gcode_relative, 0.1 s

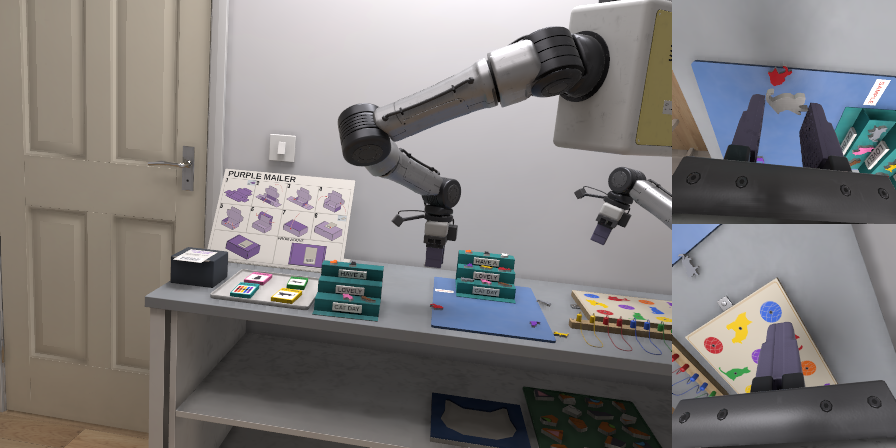R 307 -327 936, 23 15 -96, 53 -85 -1, 0. L 366 194 887, -1 0 -100, 72 -69 0, 36. Base. Camera -807 1117 1250, 86 -47 -19, -46 -88 7

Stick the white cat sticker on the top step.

T1 G91 G1 X0.0 Y0.0 Z0.0 A0.0 B0.0 C0.0 S0.9
T2 G91 G1 X13.6 Y20.4 Z2.0 A0.2 B-0.1 C-0.5 S35.0
